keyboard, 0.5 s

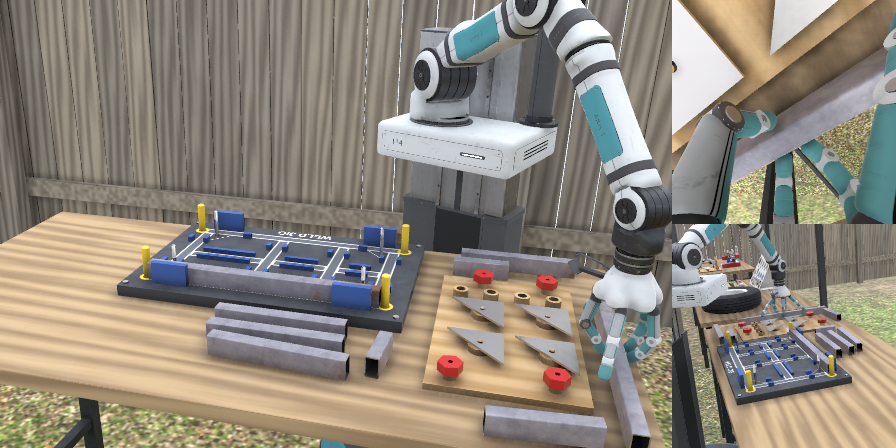R 488 586 979, 0 100 0, 97 0 -23, 35, tips 0 -25 146, 113 -37 129, 15 21 147, -15 20 147, -111 -36 131. Base. Camera 597, 1 35 94, 100 -2 0

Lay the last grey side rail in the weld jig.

> x11 thumb 0 7 -1 middle -2 -3 -1 ring 3 -3 -1
